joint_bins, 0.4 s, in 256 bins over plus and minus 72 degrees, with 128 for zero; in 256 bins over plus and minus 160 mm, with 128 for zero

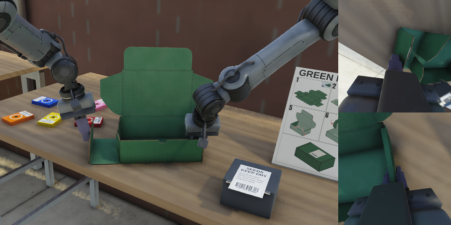R joints 32 20 -108 81 3 -64 109, 328 -63 26, 48 -6 -88, -10 -99 1, 14. L joints 12 38 -38 75 -60 -31 82, 365 268 54, -2 -24 -97, -8 -97 24, 0. Torso joints 670. Base. Camera -575 251 525, 90 -22 -39, -22 -98 5

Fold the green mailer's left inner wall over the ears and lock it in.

128 128 128 128 128 128 128 25 130 123 124 117 136 129 119 0 128 128 128 128
